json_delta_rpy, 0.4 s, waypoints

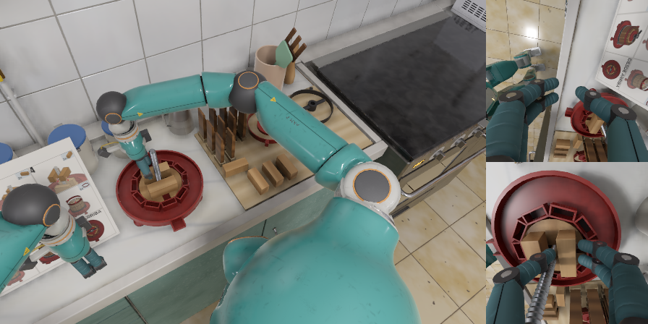R 541 -87 119, -11 -9 -99, 91 -41 -7, 30, tips 0 -24 145, 12 23 146, -12 23 146. L 400 166 222, 2 -9 -100, 98 -19 4, 22, tips 0 20 145, 12 -19 147, -12 -19 146. Base. Camera 26 197 924, 33 -48 -81, -77 -64 6

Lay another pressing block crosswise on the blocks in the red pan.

{"right": {"position": {"x": -1.4, "y": 1.1, "z": 43.4}, "grip": 0.67, "thumb": {"thumb_x": 0.0, "thumb_y": -29.9, "thumb_z": 0.6}, "index": {"index_x": 0.0, "index_y": 29.8, "index_z": 0.6}, "middle": {"middle_x": 0.0, "middle_y": 29.7, "middle_z": 0.7}}, "left": {"position": {"x": -0.3, "y": -0.6, "z": 0.4}, "rotation": {"roll": 0.2, "pitch": -0.1, "yaw": -0.2}, "thumb": {"thumb_x": 0.0, "thumb_y": 0.5, "thumb_z": -0.1}, "index": {"index_x": 0.0, "index_y": -1.2, "index_z": 0.5}, "middle": {"middle_x": 0.0, "middle_y": -1.0, "middle_z": 0.7}}, "base": {"forward": -0.9, "left": -0.1, "turn_left": 0.0}}
